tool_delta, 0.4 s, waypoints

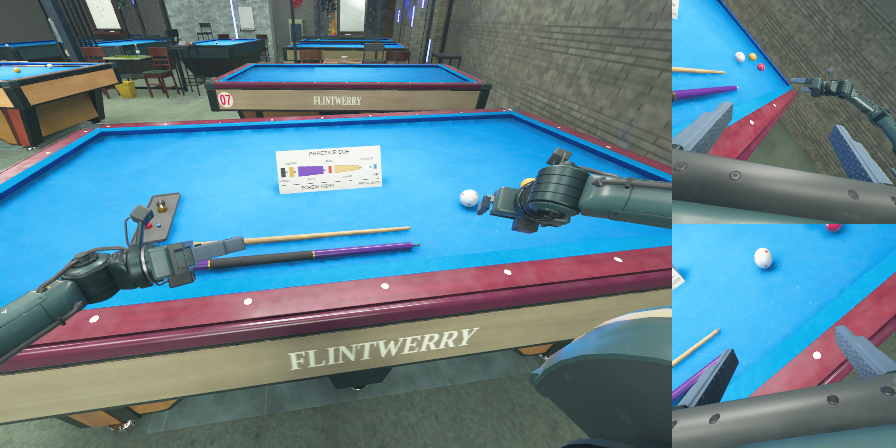R 371 335 493, 28 67 69, 93 -1 -37, 110. L -174 319 382, 92 1 40, 34 -58 -75, 110. Base. Head -24 36. Camera 554, 0 59 81, 100 0 0

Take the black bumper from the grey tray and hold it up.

R500500500501500501500 L500500500498501500500 B541541524 E500500
